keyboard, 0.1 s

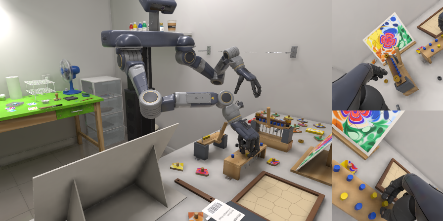R 328 428 795, 0 100 0, 72 0 -69, 14, tips 15 32 124, 24 61 125, 6 61 125, -10 40 66, -22 39 59. L 430 260 1145, 0 100 0, -71 0 70, 96, tips 15 12 123, 21 -106 124, 4 -106 125, -13 -107 122, -28 -104 102. Base. Camera 509, 0 29 96, 100 1 0

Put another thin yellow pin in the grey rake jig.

R> x7 thumb 0 1 0 index 0 -1 0
